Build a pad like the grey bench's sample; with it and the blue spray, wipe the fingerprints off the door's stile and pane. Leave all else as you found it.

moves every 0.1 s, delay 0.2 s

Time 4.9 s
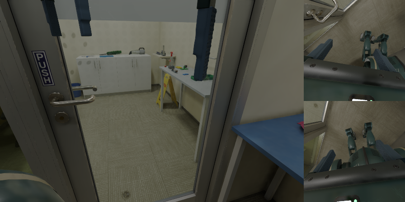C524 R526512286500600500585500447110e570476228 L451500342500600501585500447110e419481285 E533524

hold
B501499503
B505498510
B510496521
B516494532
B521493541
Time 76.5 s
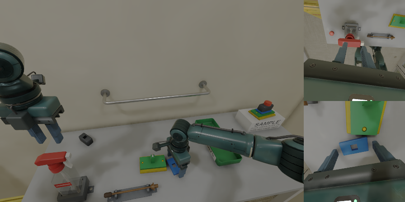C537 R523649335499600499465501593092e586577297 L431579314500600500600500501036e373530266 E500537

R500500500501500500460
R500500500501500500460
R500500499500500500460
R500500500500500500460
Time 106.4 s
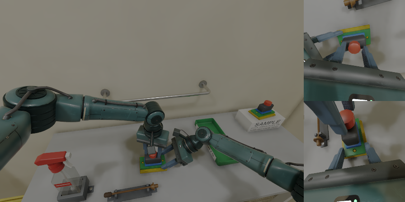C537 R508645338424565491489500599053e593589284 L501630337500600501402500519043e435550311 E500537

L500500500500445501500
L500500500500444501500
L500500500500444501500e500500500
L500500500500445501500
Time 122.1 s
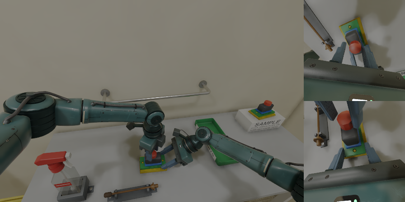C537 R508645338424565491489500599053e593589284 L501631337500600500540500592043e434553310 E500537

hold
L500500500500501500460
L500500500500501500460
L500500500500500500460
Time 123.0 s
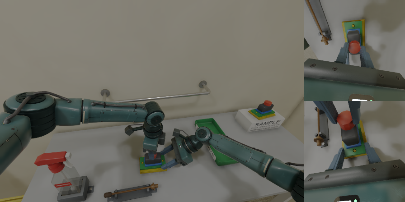C537 R508645338424565491488500599053e593589284 L501631337500600500521500598031e434553310 E500537

L500500499500554499500e502498501
L500500499500555499500
L500500500500556499500
L500500500500555499500e502498501
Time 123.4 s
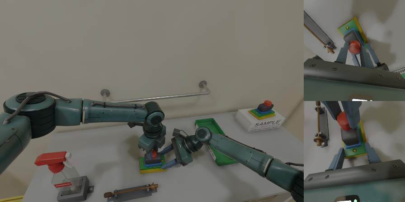C537 R508645338424565491488500599053e593589284 L501631337500600500568500573031e434553310 E500537

L500500499500555499500
L500500499499555499500
L500500499499555499500e499497500
L500500499499555498500
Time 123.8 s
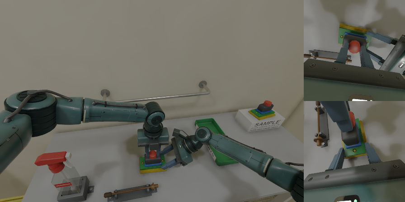C537 R508645338424565491488500599053e593589284 L501631337499600501600501499031e434552310 E500537

L501500499499555498500
L501500499499555498500e499499500
L500500499499555498500
L500500499498555499500
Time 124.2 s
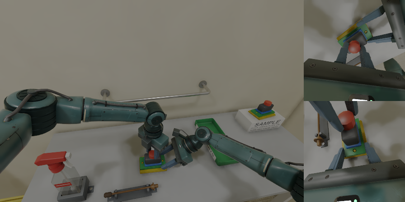C537 R508645338425565491488500599053e593589285 L501631337499600501566502425031e435552310 E500537

L500500499498555499500e500500500
L500500499498555499500
L500500499499554499500e502498501
L500500499499555500500
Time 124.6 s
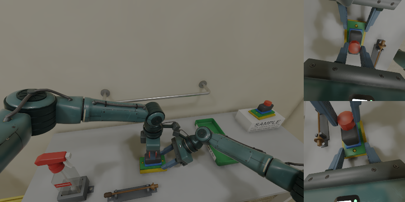C537 R508645338424565490488501599053e593589284 L501631337500600501489501401031e434551311 E500537

L500500499499555500500
L500500499499555500500e501499500
L499500499499556500500
L499500499500553500500
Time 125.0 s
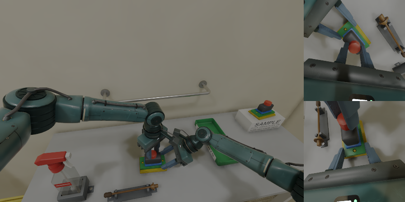C537 R508645338424564491489500599053e593589284 L501631337500600501420501440031e434551311 E500537

L500500499500534500500
L500500500500514500500
hold
hold
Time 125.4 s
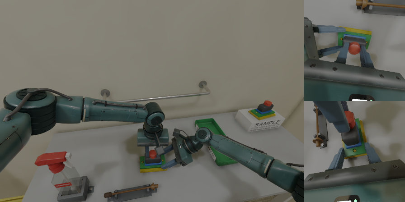C537 R508645338424565493491500600053e593589284 L501631337500600500400500502031e434551311 E500537

L500500500500524500500e500497500
L500500500500542499500
L500500500500533499500
hold
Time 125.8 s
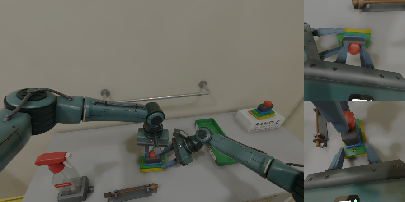C537 R508645338424565493491500600053e593589284 L501631337500600500401499517031e435551311 E500537

hold
hold
R500500499500498500523 L501500500500501500519
hold
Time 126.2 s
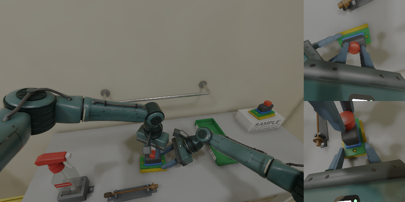C537 R508645338424565492490500599053e593589284 L500631337500600500410500543031e434551311 E500537

L500500500
L499500500500501500500
hold
hold
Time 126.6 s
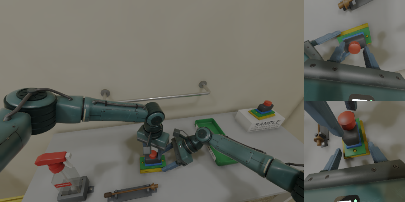C537 R508645338424565491488500599075e593589284 L501631337500600500410500544050e435551311 E500537

R505494501 L500489500
R513484502 L500469500e497480502
R519477502500501501490 L497460500500495500506
R519474501 L492465498500487500500
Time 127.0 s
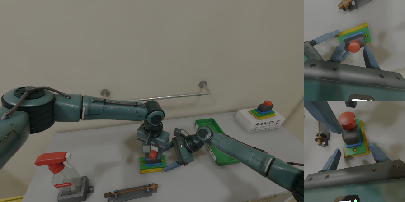C537 R510643338424565491488500599076e594589284 L501627337500600500411500545050e434550310 E500537

R515471500500500501500e517485496 L487474497499479500500
R511468498500501503500e517485495 L484482496499473501500
R509466497500501505500 L482485495500469501500
R508465496500501505500 L481487495500468501500
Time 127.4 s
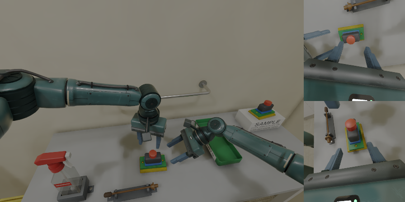C537 R517631338423563492489500599066e602584282 L496613336500600500403500522056e429541310 E500537

R507464497500502504500 L481487496500467500500
R506464497500502505500 L481487495500467500500e482490494
R506464496500501506500 L481487495499468501500e482488493
R506464496500502506500 L481487495499468501500e484488493
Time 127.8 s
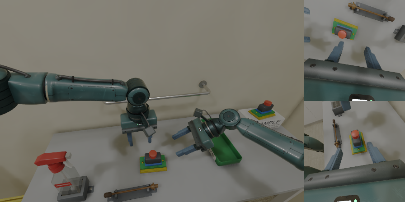C537 R521615337419558494492499600066e609579279 L488607334500600501404500474056e420537308 E500537

R506464497500502507500 L481487495500468501500
R506463497500502507500 L480487495500467501500
R506463497500503508500 L481487495499467500500
R505462498500503510500e511491490 L481487495499468500500
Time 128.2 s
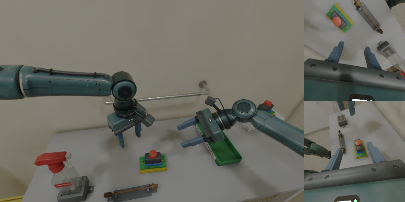C537 R524599335413550497495498600066e614574276 L480602332499600501427500432056e412532305 E500537

R504462498500504512500 L481487495500468501500
R504461498500505514500 L481488495500468501500
R504461498500506517500 L481487495500468501500e484490488
R503460499501507520500 L482487495499468501500e486488488
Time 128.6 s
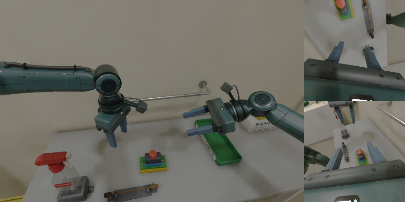C537 R526583334407536502501498600066e619571271 L471596329500600500469500405056e404529300 E500537

R504460499501507520500 L482487496499467500500
R506460498500506518500 L481487495500467500500
R504470498500504513500 L480487495500468501500
R502486499 L481487495500468501500
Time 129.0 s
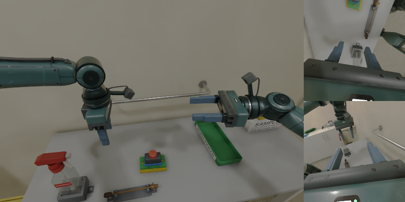C537 R528565333401509512512499599066e622572265 L463590327500600500518500402056e397524294 E500537

L481487496499468501500
L481487496499468500500e488492485
L481488495500468500500
L481487494500468501500
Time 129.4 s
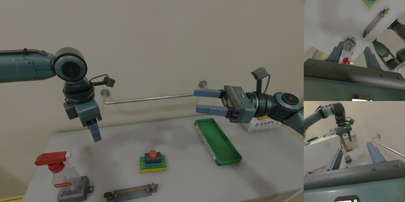C537 R529559333401501514514500599066e622573262 L454584325500600500562500422056e390523288 E500537

L481487495499468501500
L482487496499468500500
L481487495500468500500
L481487495500467501500e490496484
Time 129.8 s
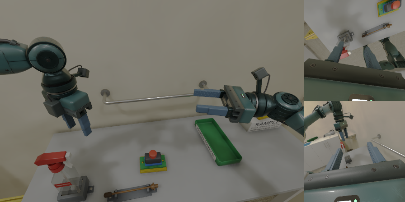C537 R529559333401501514514500599066e622573262 L446579323500600500592500460056e384520281 E500537

L485491496499475501500e493496488
L493496499500489500500e498498495
L499499501500497500500
hold
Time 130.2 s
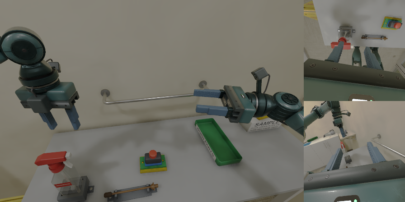C537 R529559333401501514514500599066e622573262 L439574321500600500600500500056e380519274 E500537

hold
hold
hold
R500499500
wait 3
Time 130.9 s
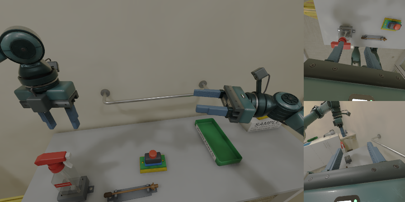C537 R529559333401501514514500599066e622573262 L439574321500600500600500501056e380519274 E500537

B499499498
B497497494
R500500500 B494495487
B491492479
B488489471
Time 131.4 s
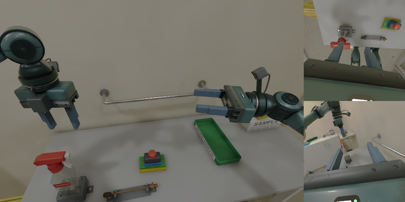C537 R529559333401501514514500599066e623573262 L439574321500600500600500501056e380519274 E500537

B485487464
B481485458
B479482453
B476480447
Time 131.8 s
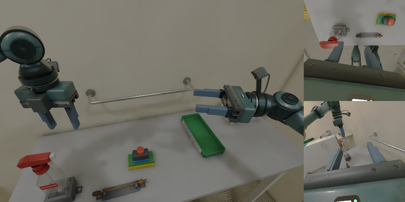C537 R529559333401501514514500599066e622573262 L439574321500600500600500501056e380519274 E500537

B474478441
B472477436
B470476432
B467474428
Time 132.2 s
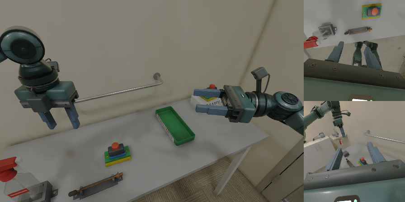C537 R529559333401501514514500599066e622573262 L439574321500600500600500501056e380519274 E500537

B466473424
B465472422
B464471420
L499500499 B463471418
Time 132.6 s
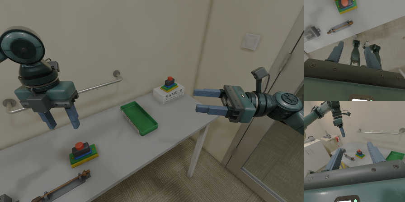C537 R529559333401501514514500599066e622573262 L439574321500600500600500501056e380519274 E500537

B463471417
B463471417
B462471417
B463471419
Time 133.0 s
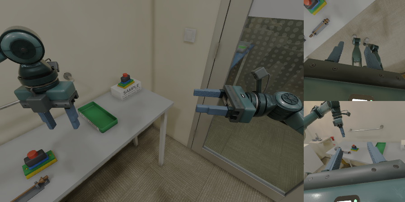C537 R529559333401501514514500599066e622573262 L439574321500600500600500501056e380519274 E500537

B465472421
B466472423
B467473426
B468475429
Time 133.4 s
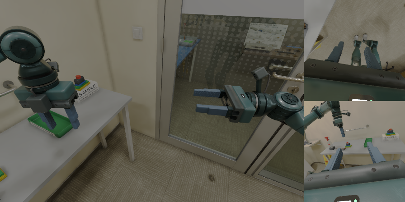C537 R529559333401501514514500599066e622573262 L439574321500600500600500501056e380519274 E500537

B470476433
B472477438
B475479443
B478482449
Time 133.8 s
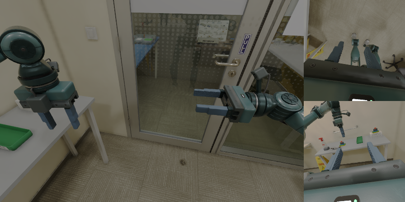C537 R529559333401501514514500599066e622573262 L439574321500600500600500501056e380519274 E500537

B481484455
B483485461
B486487467
B489490474
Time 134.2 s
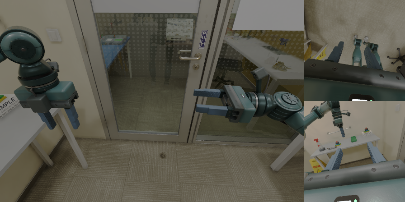C537 R529559333401501514514500599066e622573262 L439574321500600500600500501056e380519274 E500537

B492493481
B495496489
B498498495
B502499497
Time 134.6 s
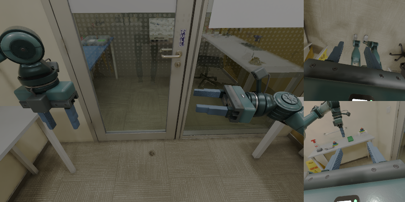C537 R529559333401501514514500599066e622573262 L439574321500600500600500501056e380519274 E500537

B507499495
B512498490
B516497485
B521496481
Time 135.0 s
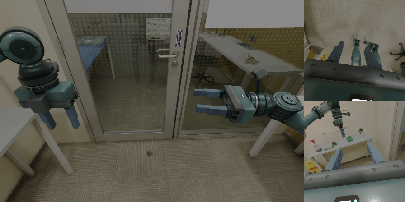C536 R529559333401501514514500599066e622573263 L439574321500600500600500501056e380519274 E500537

B526495477
B530494473
B534493470
B538492467
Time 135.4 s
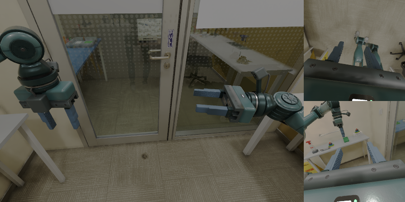C536 R529559333401501514514500599066e622573263 L439574321500600500600500501056e380519274 E500537

B543491462
B547490459
B550490456
B553489453
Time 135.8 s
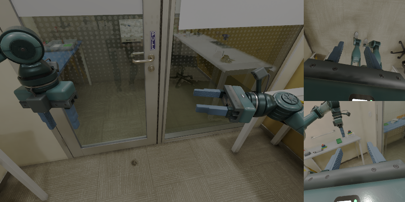C536 R529559333401501514514500599066e622573263 L439574321500600500600500501056e380519274 E500537

B556488450
B559486447
B561486445
B564485443
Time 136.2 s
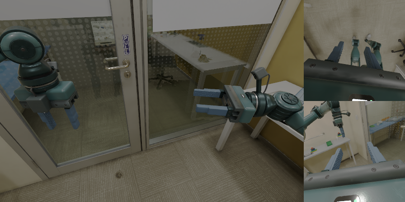C536 R529559333401501514514500599066e623573263 L439574321500600500600500501056e380519274 E500537

B566485442
B568485439
B569484438
B570484437
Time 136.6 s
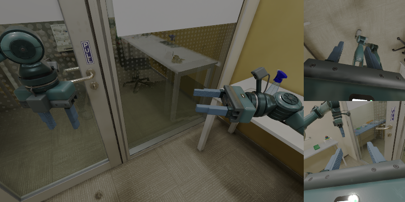C536 R529559333401501514514500599066e623573262 L439574321500600500600500501056e380519274 E500537

B572483436
B572483436
B573483436
B572484436
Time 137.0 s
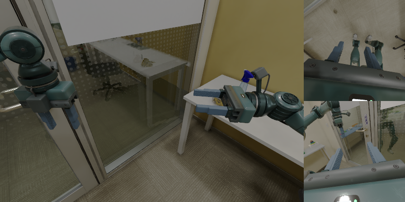C537 R529559333401501514514500599066e622573262 L439574321500600500600500501056e380519274 E500537

B571484436
B571483436
B571483437
B568484440
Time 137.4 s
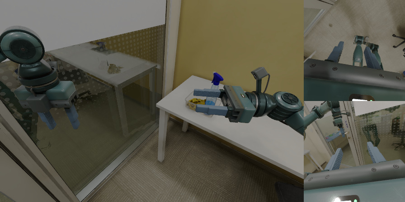C537 R529559333401501514514500599066e623573262 L439574321500600500600500501056e380519274 E500537

B567485441
B565486442
B563486443
B561486446
